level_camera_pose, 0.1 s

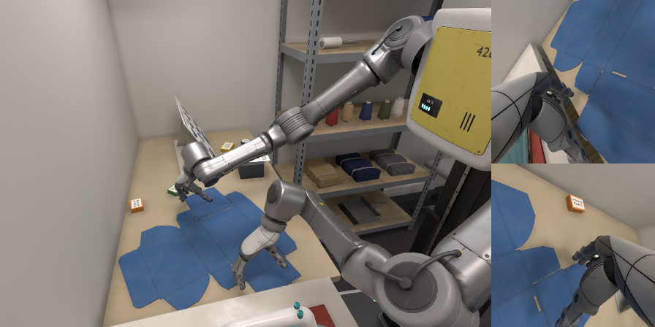R -191 636 804, 32 94 14, -86 22 46, 104, tips 9 -10 133, 25 112 135, 6 113 135, -11 113 131. L 43 635 489, 26 95 -15, 95 -23 23, 104, tips 9 10 133, 25 -112 135, 6 -113 135, -11 -113 131. Base. Camera 700, 0 51 86, 100 0 0
R452659451532594514414522546104t500500500i500500500m500500500r500500500 L511659372526595485595477523104t500500500i500500500m500500500r500500500 B500500500

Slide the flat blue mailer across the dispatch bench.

R452661451 L511660372
